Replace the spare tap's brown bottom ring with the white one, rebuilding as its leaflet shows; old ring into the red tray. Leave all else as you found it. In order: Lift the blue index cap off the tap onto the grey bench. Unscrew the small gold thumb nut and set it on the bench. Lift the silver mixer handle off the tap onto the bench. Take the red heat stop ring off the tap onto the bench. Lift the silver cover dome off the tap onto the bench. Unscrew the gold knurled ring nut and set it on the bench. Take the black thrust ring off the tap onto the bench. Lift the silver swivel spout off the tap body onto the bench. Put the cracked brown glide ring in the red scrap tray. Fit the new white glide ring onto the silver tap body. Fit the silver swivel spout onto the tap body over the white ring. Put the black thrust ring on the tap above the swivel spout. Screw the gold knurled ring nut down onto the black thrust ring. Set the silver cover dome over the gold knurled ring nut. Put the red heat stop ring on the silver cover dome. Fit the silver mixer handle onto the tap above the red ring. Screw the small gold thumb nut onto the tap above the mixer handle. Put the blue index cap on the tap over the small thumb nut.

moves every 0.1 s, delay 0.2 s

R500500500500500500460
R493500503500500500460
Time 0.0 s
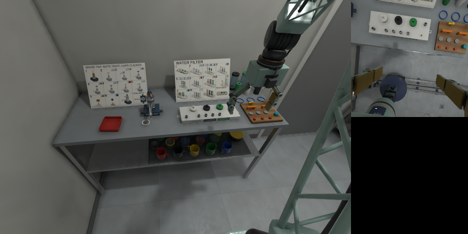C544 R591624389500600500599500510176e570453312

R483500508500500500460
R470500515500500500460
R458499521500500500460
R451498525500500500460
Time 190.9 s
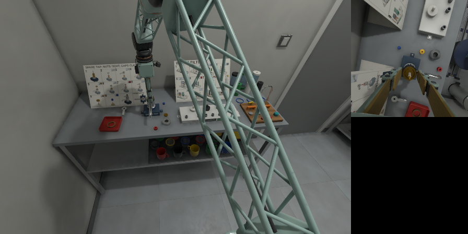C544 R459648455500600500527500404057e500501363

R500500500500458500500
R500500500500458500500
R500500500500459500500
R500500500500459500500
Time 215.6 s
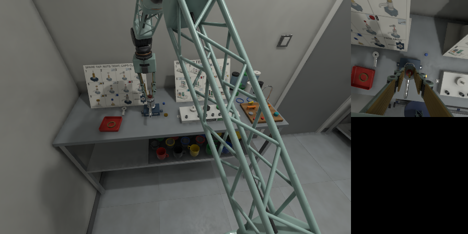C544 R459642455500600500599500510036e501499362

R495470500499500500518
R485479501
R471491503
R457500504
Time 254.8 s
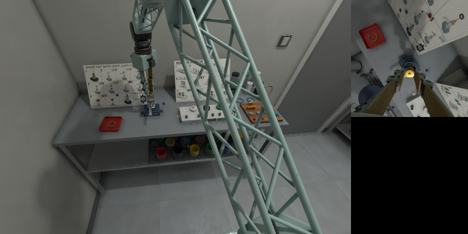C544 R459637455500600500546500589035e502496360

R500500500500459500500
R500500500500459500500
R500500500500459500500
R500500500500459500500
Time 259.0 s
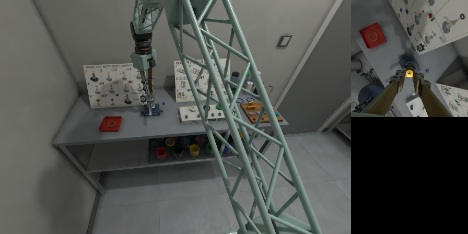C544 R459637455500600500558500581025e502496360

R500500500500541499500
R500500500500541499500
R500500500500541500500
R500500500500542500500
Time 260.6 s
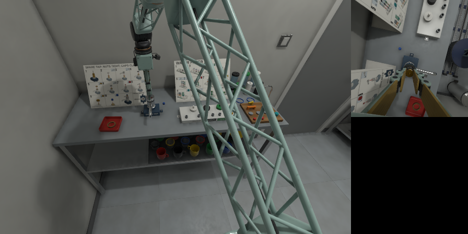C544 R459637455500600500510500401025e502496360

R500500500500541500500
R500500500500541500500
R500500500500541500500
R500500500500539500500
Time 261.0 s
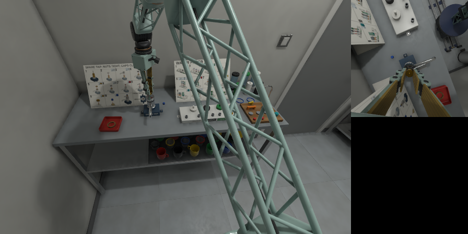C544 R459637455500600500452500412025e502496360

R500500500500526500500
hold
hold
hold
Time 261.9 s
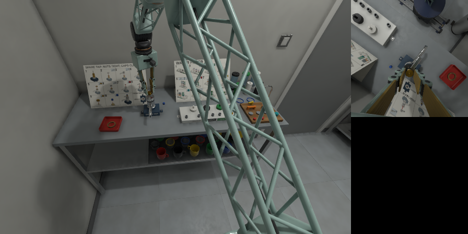C544 R459637455500600500418500442036e502496360

R500500500500476500500
R500500500500463500500
R500500500500458500500
R500500500500458500500
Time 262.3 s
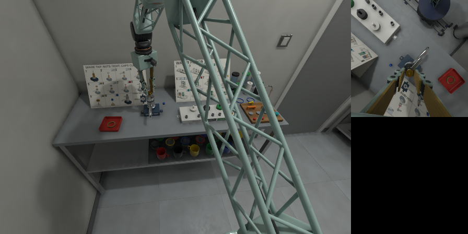C544 R459637455500600500428500431034e502496360

R500500500500458500500
R500501500500457500500
R500501500500457500500
R500500500500458500500
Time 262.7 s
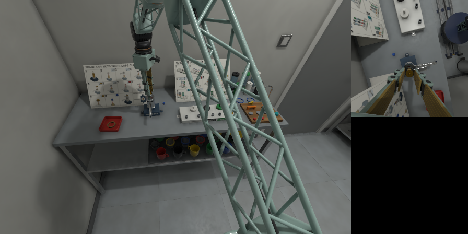C544 R459637455500600500481500402034e502496360

R500499500500458500500
R500500500500458500500
R500500500500458500500
R500500500500458500500
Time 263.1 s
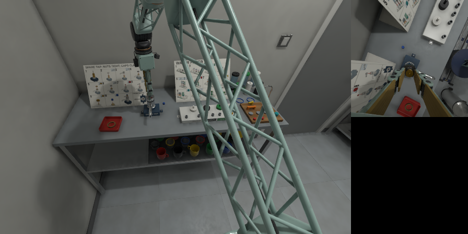C544 R459637455500600500543500410034e502496360

R500500500500458500500
R500500500500458500500
R500500500500458500500
R500500500500458500500
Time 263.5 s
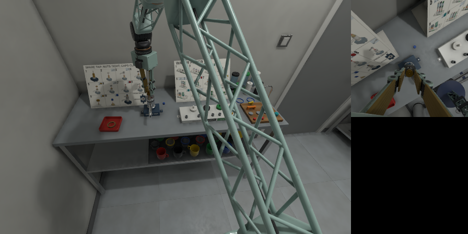C544 R459637455500600500587500451034e502496360

R500500500500458500500
R500500500500458500500
R500500500500457500500
R500500500500457500500
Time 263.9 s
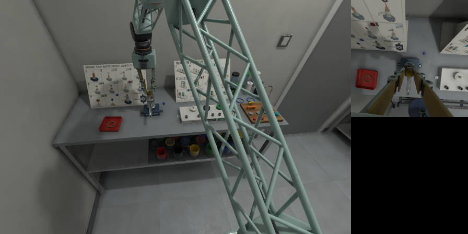C544 R459637455500600500599500511034e502496360

R500500500500458500500
R500500500500458500500
R500500500500458500500
R500501500500458500500
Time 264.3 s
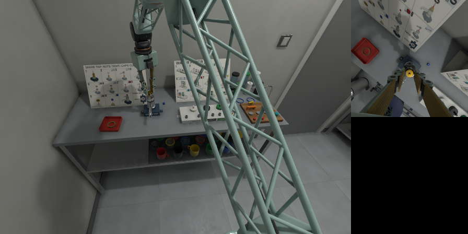C544 R459637455500600500574500567034e502496360

R500500500500458500500
R500500500500458500500
R500500500500458500500
R500500500500458500500
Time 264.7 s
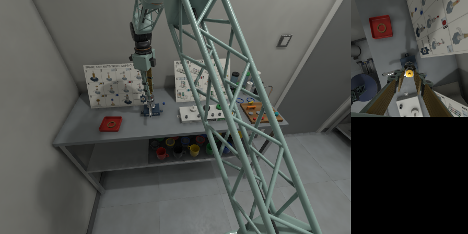C544 R459637455500600500521500598034e502496360

R500500500500458500500
R500500500500458500500
R500500500500458500500
R500500500500458500500
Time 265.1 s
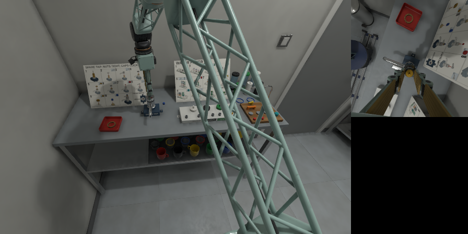C544 R459637455500600500460500592034e502496360

R500500500500458500500
R500500500500458500500
R500500500500463500500
R500500500500478500500
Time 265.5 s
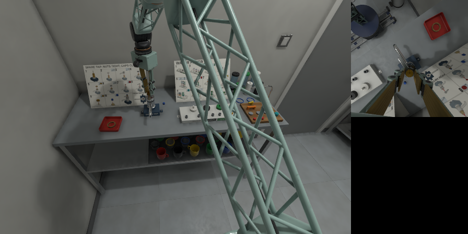C544 R459637455500600500414500551034e502496360

hold
hold
R500500500500500500466
hold
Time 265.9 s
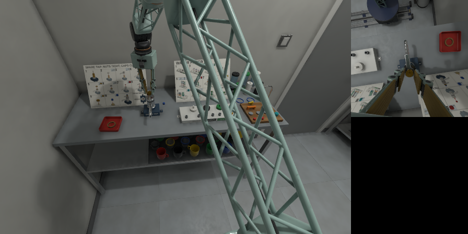C544 R459637455500600500402500519034e501496360

hold
hold
hold
hold
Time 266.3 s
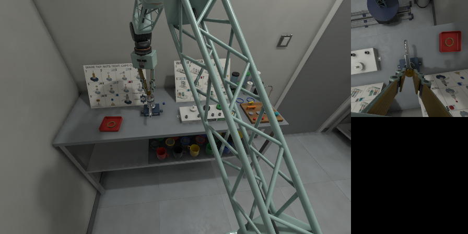C544 R459637455500600500402500518026e501496360

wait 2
R500500500500518500500
R500500500500535500500
R500500500500543500500
R500500500500542500500
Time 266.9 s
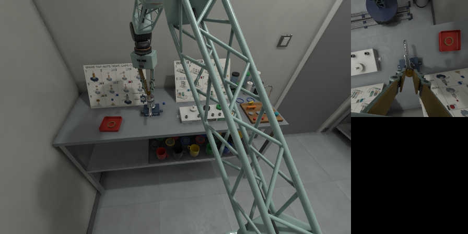C544 R459637455500600500404500527025e501496360

R500500500500543500500
R500500500500543500500
R500500500500543500500
R500500500500543500500
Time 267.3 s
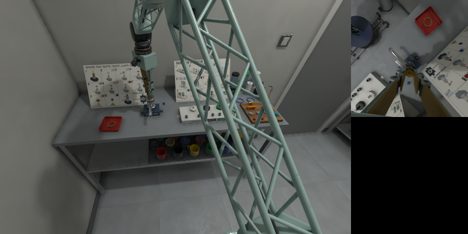C544 R459637455500600500438500579025e501496360

R500500500500542500500
R500500500500542500500
R500500500500543500500
R500500500500543500500
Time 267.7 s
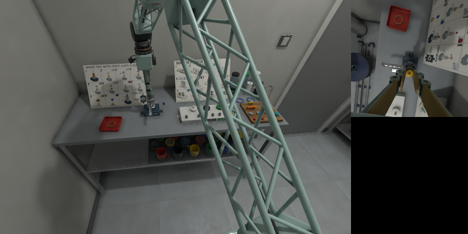C544 R459637455500600500496500600025e502497360

R500500500501543500500
R500500500501543500500
R500500500500543500500
R500500500500542500500
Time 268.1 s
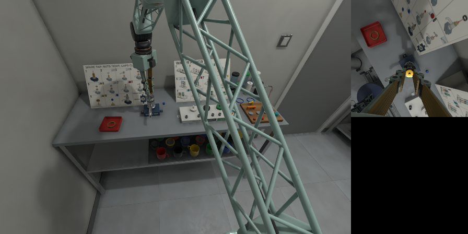C544 R460637455500600500556500583025e502496360

R500500500500542500500
R500500500500543500500
R500500500500543500500
R500500500500543500500
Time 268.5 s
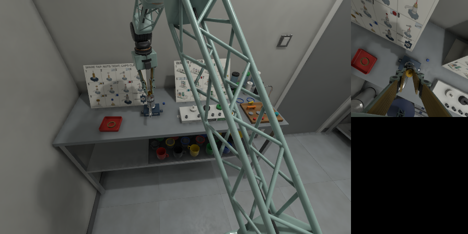C544 R459637455500600500594500535025e502496360

R500500500500542500500
R500500500500543500500
R500500500500543500500
R500500500500544500500
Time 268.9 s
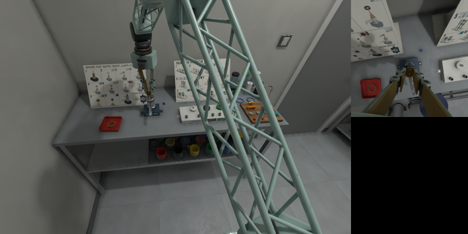C544 R459637455500600500596500473025e502496360

R500500500500544500500
R500500500500544501500
R500500500500533501500
R500500500500516500500
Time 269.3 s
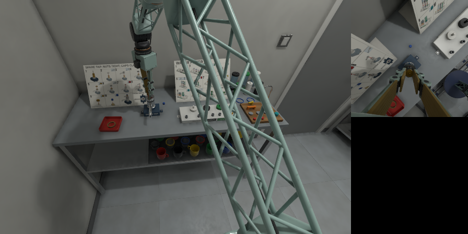C544 R459637455501600500562500422026e501496360

hold
hold
R500500500500502500500
R500500500500508500500
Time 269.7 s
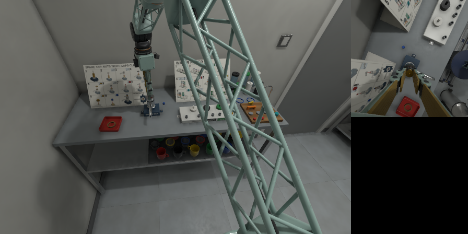C544 R459637455500600500537500407026e502496360

R500500500500514500500
R500500500500518500500
R500500500500517501500
R500500500500511501500
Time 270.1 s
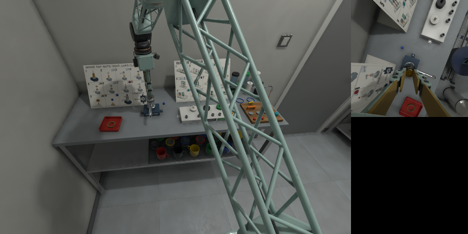C544 R459637455500600500528500404026e501496360

hold
hold
R500500500500500499512
hold
